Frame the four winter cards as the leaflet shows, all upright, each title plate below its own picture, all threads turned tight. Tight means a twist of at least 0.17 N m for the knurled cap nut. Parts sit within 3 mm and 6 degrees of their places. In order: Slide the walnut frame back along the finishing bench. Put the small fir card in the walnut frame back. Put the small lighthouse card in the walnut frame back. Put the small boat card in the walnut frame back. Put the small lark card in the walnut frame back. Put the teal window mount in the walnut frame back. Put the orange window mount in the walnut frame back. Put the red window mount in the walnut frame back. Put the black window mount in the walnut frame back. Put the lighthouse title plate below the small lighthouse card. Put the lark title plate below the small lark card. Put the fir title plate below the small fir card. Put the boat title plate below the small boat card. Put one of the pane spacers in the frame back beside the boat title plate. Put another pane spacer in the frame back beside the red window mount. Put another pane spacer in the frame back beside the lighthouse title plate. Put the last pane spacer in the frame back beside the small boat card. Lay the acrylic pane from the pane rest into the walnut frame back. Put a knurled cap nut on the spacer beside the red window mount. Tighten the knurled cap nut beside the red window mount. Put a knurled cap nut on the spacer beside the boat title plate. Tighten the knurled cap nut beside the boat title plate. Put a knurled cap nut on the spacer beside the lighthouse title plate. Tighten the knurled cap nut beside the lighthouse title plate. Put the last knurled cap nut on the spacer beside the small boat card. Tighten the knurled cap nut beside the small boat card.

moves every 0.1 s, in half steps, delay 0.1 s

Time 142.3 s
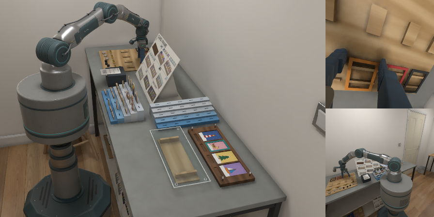C532 R466739810496598518476482595077e423637724

R498496497500500500492
hold
hold
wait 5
R499480498
R499464498
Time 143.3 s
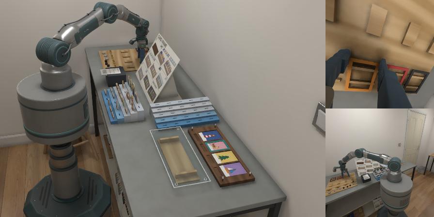C532 R466739810496598518476482595071e423637724

R498458497
R498468497
R499476498
R499484498
R498490497
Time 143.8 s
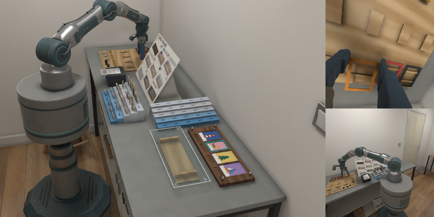C532 R466732810496598518476482595071e422633723

hold
hold
R498496497
hold
R496484491
R493464480
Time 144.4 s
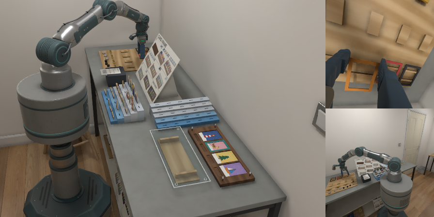C532 R466730810496598518476482595071e422631723

R486438465
R480418447
R471410432
R464412419
R459422413
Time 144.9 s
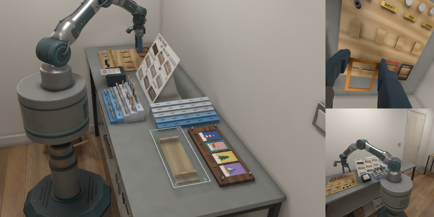C532 R462714799496598519476481595071e418613716

R457426410
R460426408
R465422408
R476428413
R488438421
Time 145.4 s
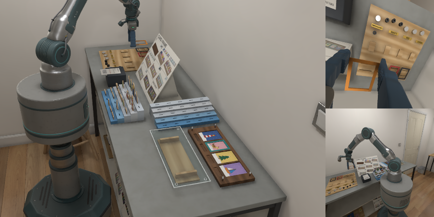C532 R453696777496598519476481595071e409587698

R496460435
R500484450
R499502466
R500506477
R499502488
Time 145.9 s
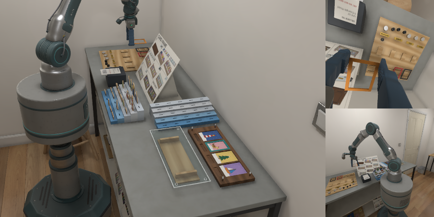C532 R452690763496598518476481595071e405578686

hold
hold
hold
B501495500
B502485500
B504473500
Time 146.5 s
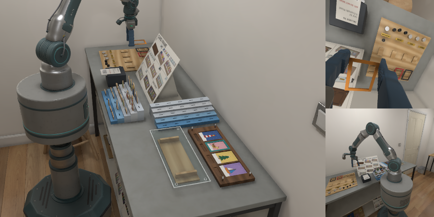C532 R452691762496598517476482595071e405578686

B506463500
B508453500
B509444500
B509437500
B510433500
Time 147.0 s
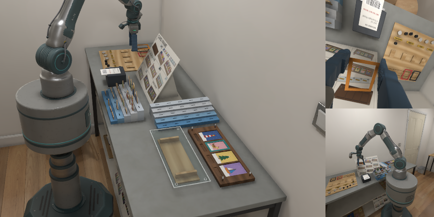C532 R459690740496598518476482595071e411578667

B511429500
B511428500
B511428501
B511431500
B510435500
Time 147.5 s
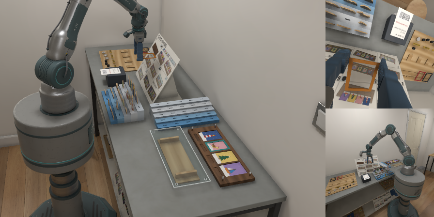C532 R468690706496598518476482595071e420578633

R499498498 B509442500
B508450500
B507459500
B505470500
B503481500
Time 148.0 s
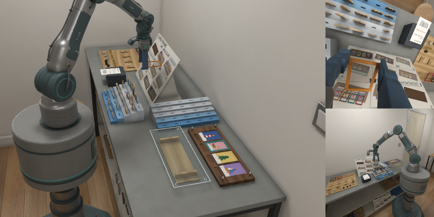C532 R476690681496598518476482595071e428579606

hold
hold
hold
hold
hold
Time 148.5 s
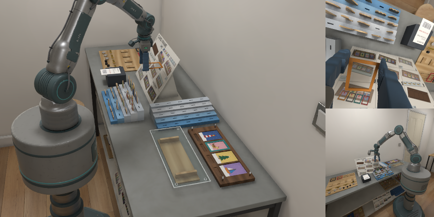C532 R477691678496598518476482595071e430579601

hold
hold
R499494496
R501482482
R508472461
R519476425
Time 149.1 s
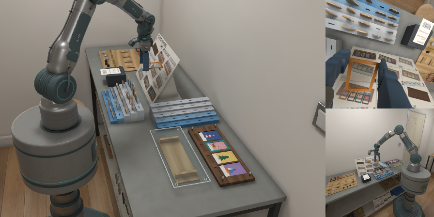C532 R477689676496598518476482595071e429577598

R530492394
R539512377497500500500
R544524373
R549532377
R553536379
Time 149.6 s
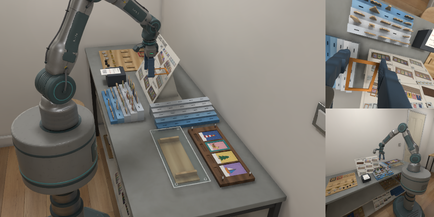C532 R485689652496598517476482595071e430573588

R558538381497498500500
R559540382
R561540386
R564540386496500498500
R568538388
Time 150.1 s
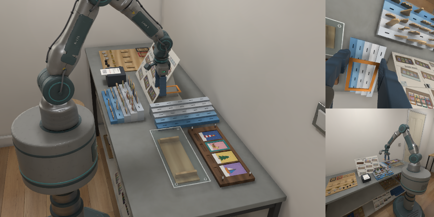C532 R500699623495598517475482595071e439574579

R571538388496500498500
R574536389
R574534389
R575532390496500498500
R578530391
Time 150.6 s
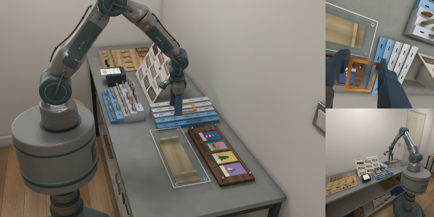C532 R518709595496599516474484595071e453581569

R579528392
R580526391
R579526392496498498500
R578524391
R578522391
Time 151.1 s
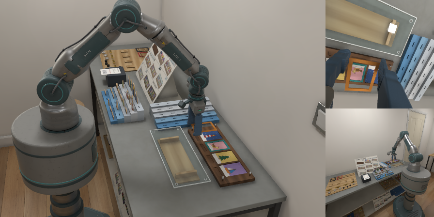C532 R538716568496599514474485595071e468592557

R578522391
R573526391
R568528395
R555530413496500498500
R542532436
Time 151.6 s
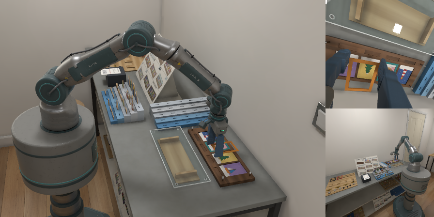C532 R558723541496599513473486595071e480609543

R524530462
R515526476
R506518491
R502512496
hold
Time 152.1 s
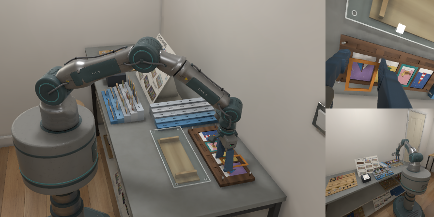C532 R564730530496599512473487596071e485619538

hold
hold
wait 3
R498498504
hold
hold
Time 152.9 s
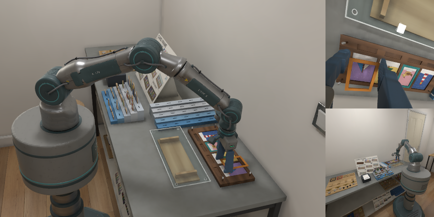C532 R565731530496599512473488596071e485620538

R497496502
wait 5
R497510500
R496522498502500499500
R496528498
R497522500
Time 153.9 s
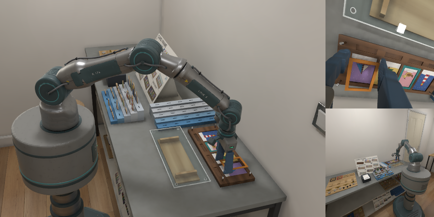C532 R565733530497599512473488596071e486621538

R497514502499500498500
R497508502
hold
hold
hold
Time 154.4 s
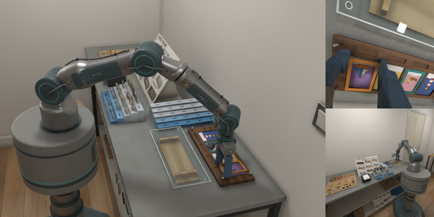C532 R564738530497599512473488596071e486623537

R498498501500500500503
hold
hold
hold
R504496502
R516496508
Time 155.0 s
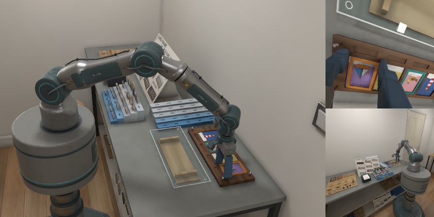C532 R564738530497599512473488596074e486623537

R527498512
R534498515
R532498513
R527498509
R519498505
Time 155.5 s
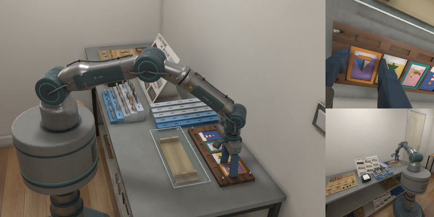C532 R571738532497599512473488596074e489630539

R514496505
R510496503
R507498500
R506498495
R506496495
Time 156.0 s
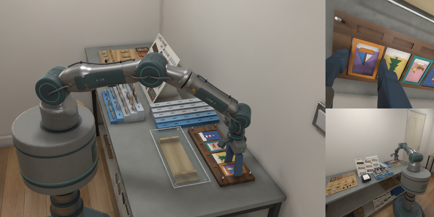C532 R576738533497599512473488596074e491635539

R504488495
R499472498
R497460500
R497460502
R498468501
